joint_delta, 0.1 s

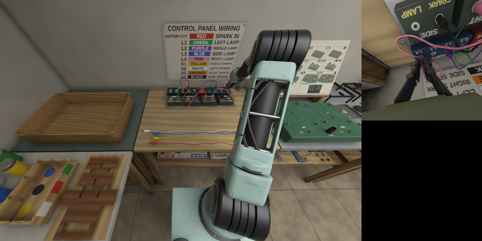R joints 16 41 -9 80 35 30 -47, 732 -213 76, 57 -1 -82, 1 100 -1, 12. Torso joints 293. Base. Camera -3 135 565, 65 0 -76, -1 -100 0

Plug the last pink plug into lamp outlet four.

R501504501502500497499488 B500500500
